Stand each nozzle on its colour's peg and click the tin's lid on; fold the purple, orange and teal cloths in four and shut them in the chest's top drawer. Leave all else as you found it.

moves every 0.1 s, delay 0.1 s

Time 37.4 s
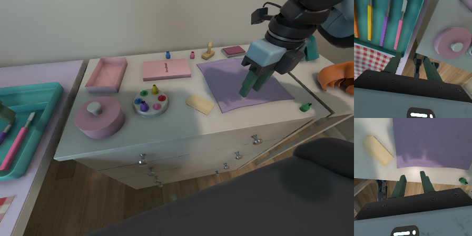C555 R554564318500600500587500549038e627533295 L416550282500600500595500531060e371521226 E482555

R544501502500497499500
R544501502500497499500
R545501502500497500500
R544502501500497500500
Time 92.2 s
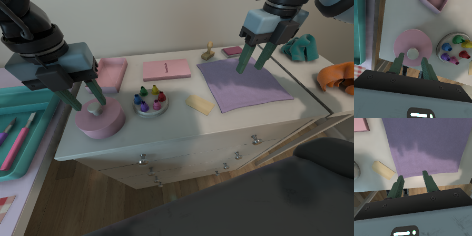C555 R550557332500600500595500532050e617527303 L448563303500600500595500532046e389521255 E482555

L500505501e500500500
L499505501
L499506501
L499506501
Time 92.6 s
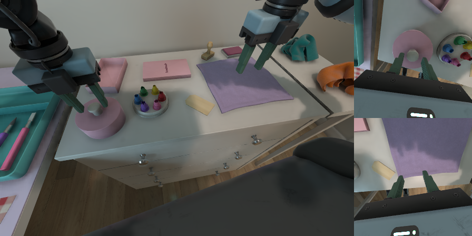C555 R550557332500600500595500532050e617528303 L448566304500600500595499532046e389522255 E482555

L500506500
L500506500
L500506500
L500506500
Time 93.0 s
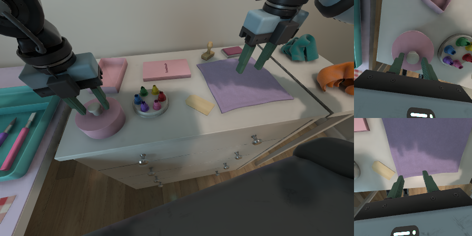C555 R550557332500600500595500532050e617528303 L448568304500600500595500532046e389523255 E482555

L500506500
L500506500
L500505500
L500504500
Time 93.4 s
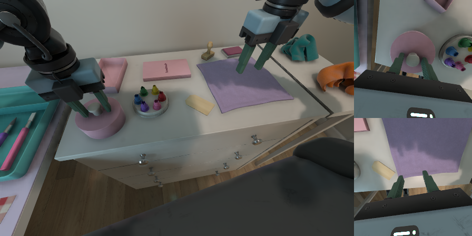C555 R550557332500600500595500532050e617528303 L448571304500600500595500532046e389525256 E482555

L500503500
hold
L500500500
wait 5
L500500500500500500460
L500500500500500500460
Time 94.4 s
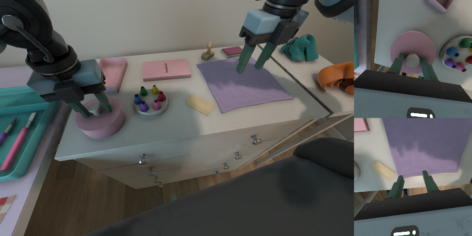C555 R550557332500600500595500532050e617528303 L448571304500600500595500532046e388525256 E482555

L500500500500500500460
L500499500500500500469
hold
hold
L500500500
